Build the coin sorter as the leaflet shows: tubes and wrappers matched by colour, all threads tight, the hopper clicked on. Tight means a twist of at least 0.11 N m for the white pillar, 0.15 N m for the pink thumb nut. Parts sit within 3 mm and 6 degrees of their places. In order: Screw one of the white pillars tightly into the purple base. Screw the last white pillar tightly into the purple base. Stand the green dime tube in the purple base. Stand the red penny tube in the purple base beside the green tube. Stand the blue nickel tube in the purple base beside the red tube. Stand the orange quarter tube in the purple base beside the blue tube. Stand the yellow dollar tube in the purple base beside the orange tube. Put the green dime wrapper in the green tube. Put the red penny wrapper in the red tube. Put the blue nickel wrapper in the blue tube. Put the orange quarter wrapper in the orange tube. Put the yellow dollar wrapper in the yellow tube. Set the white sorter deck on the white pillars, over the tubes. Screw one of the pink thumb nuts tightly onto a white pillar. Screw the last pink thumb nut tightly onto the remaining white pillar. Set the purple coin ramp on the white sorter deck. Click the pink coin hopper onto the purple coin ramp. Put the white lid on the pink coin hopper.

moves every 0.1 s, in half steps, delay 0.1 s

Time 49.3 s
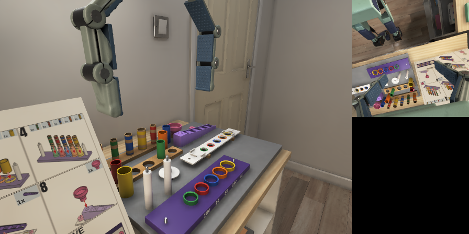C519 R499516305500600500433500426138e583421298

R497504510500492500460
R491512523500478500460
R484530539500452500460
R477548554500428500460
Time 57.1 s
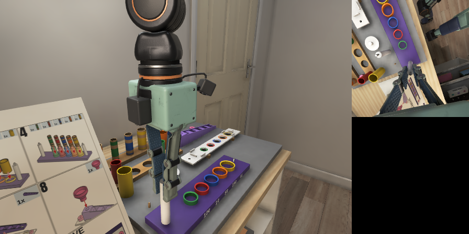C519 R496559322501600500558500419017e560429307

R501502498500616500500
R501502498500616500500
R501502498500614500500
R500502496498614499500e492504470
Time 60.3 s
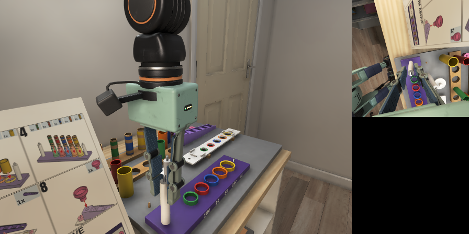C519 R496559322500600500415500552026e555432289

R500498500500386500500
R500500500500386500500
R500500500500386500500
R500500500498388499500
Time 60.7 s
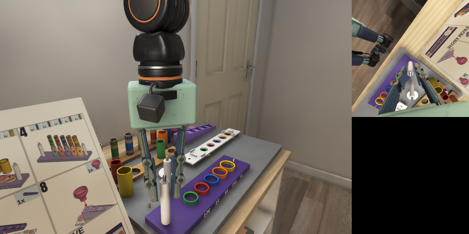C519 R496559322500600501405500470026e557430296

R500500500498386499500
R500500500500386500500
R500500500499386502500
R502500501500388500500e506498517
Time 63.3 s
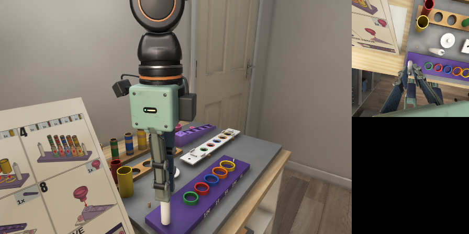C519 R496559322501600500526500596017e562431322

R500500500500562500500
R500500500502588501500
R500500500502604501500
R500500500500612500500
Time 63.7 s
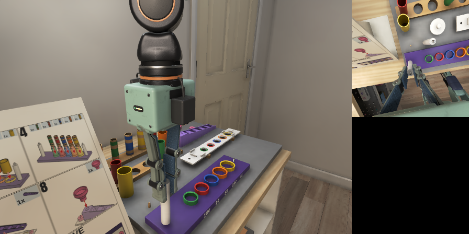C519 R496559322500600500570500572017e562430319

R501500498500614500500e495496469
R501500498500616500500
R501500498500616500500
R501500498500614500500
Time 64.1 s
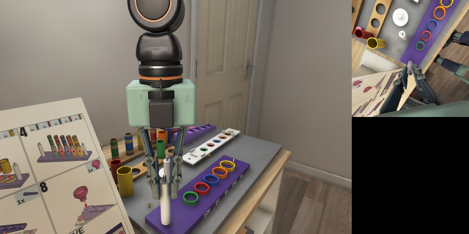C519 R496559322500600500600500495017e561430313

R501500498500614500500
R501500498500614500500
R501500498500616500500
R501502498500614500500e492500470
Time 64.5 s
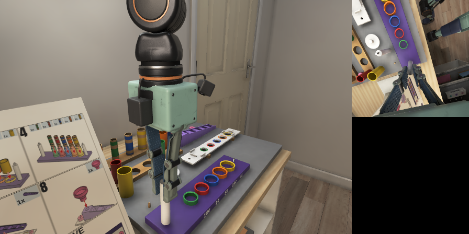C519 R496559322500600500561500421017e560429309

R501502498500614500500
R502502497500614500500
R502502497500612500500
R502502497498612499500
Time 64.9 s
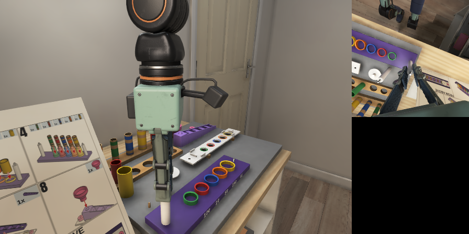C519 R496559322500600500480500402017e559429303

R500502496498616499500
R500502496498616499500
R500502496498616499500
R501502494498614499500
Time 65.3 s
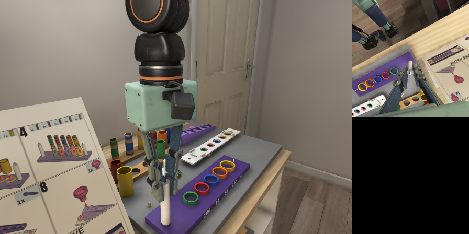C519 R496559323500600501413500451017e557430298

R501502494498614499500e490508466
R501502494498614499500
R501502494501614498500
R501504494501614498500
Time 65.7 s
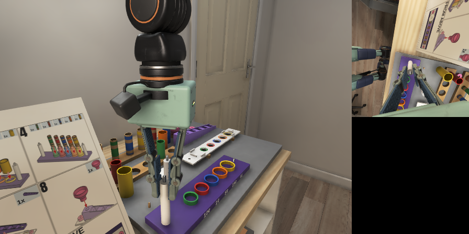C519 R496559323500600500406500534017e556431292

R500504493498614499500
R500504493498614499500
R500504493498614499500
R500504493498612499500
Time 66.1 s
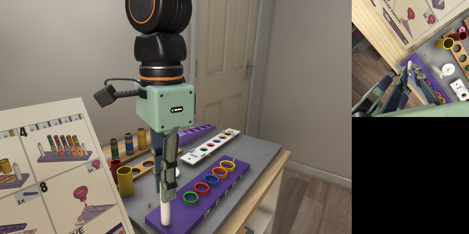C519 R496559323500600501465499594017e554433285

R500504493498610499500e484522456
R500504493498594499500
R500504493498570499510
R500504493498538499509
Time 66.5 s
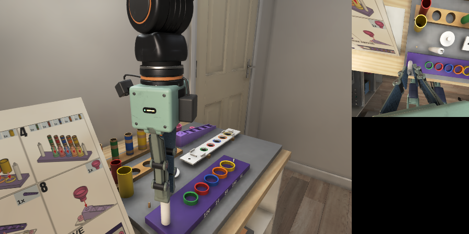C519 R496559323500600500537500593017e551437277

hold
R500504500501502498500
R502502501500496500500
R502500501500470500500
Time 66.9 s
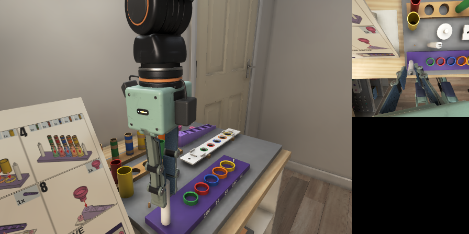C519 R496559322500600500547499588026e550438274

R502500501500442500500
R499500502500414500500
R497500501500396500500
R498498499499386502500
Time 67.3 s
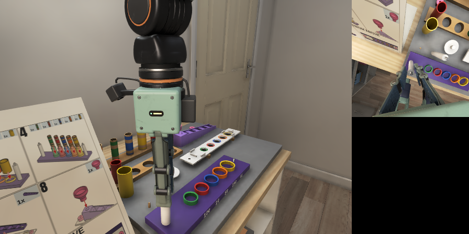C519 R496559322500600501499499600026e552436279

R500498500499386502500
R502498501500384500500
R500500500500384500500
R498500499500386500500
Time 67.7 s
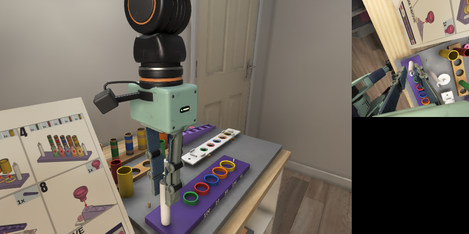C519 R496559322500600500424500565026e554433287

R500500500500384500500
R502500501500386500500
R502500501499386502500
R500498500499384502500
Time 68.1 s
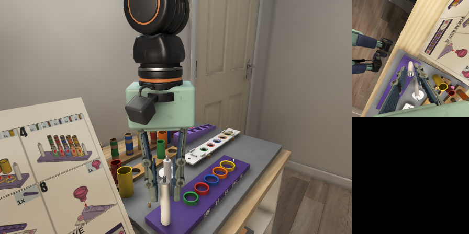C519 R496559322500600501401500485026e556431294

R500500500500386500500
R500500500500388500500
R499500502500386500500
R501500503500386500500e503498518
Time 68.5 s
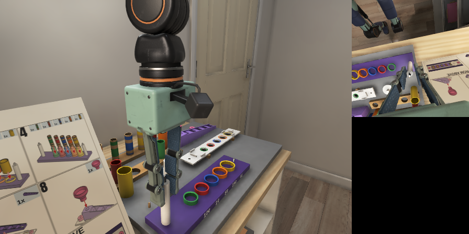C519 R496559322500600500447500415026e558430300

R500500500500386500500
R500500500500384500500
R501500503500384500500
R499500502500384500500
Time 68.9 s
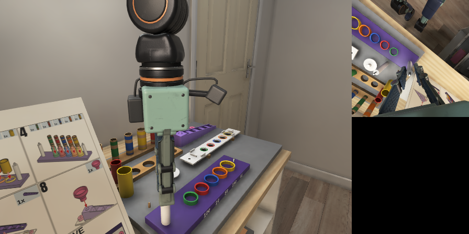C519 R496559322500600500529500404026e559429305

R500500500500384500500
R500500500500386500500
R500500500500386500500
R500500500500386500500
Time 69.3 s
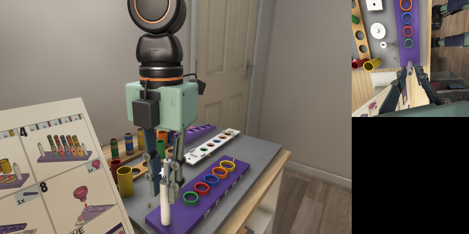C519 R496559322500600500592500460026e560429310

R500500500500386500500
R499500502500384500500
R499500502500384500500
R500500500500386500500e504502516
